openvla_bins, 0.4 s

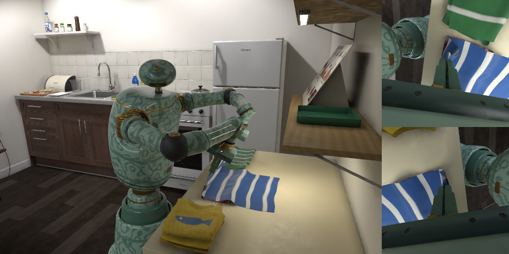R 91 180 1161, -35 85 39, -87 -45 21, 2. L 196 106 1414, -34 86 38, 87 44 -21, 2. Base. Camera 1392, -2 -96 -27

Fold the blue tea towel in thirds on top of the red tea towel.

157 153 124 136 123 147 0 157 153 125 136 122 147 3 128 128 128
